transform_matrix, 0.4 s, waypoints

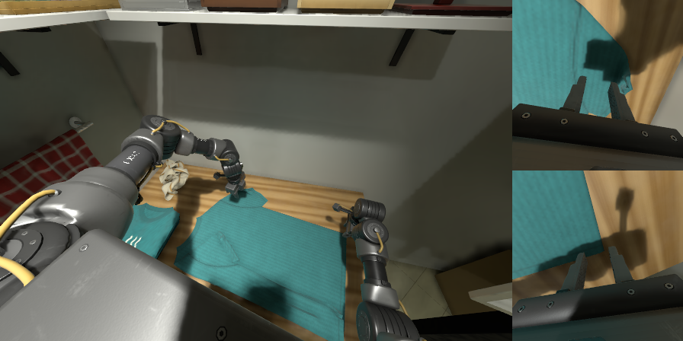R 578 -201 64, 14 0 -99, 99 0 14, 36. L 570 319 76, 14 0 -99, 99 -1 14, 36. Base. Head 23 46. Camera 119 31 776, 64 27 -72, 39 -92 0
right matrix: 0.000 0.990 0.142 0.578 1.000 0.000 -0.004 -0.201 -0.004 0.142 -0.990 0.064; gripper: 0.036
left matrix: 0.011 0.991 0.136 0.570 1.000 -0.011 -0.002 0.319 -0.001 0.136 -0.991 0.076; gripper: 0.036
base: 0.000 0.000 0.000
head: 0.400 0.801

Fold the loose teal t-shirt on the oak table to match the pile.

right matrix: 0.000 0.992 0.130 0.581 1.000 0.000 -0.003 -0.200 -0.003 0.130 -0.992 0.060
left matrix: 0.011 0.992 0.129 0.576 1.000 -0.010 -0.004 0.319 -0.003 0.129 -0.992 0.073
head: 0.398 0.800
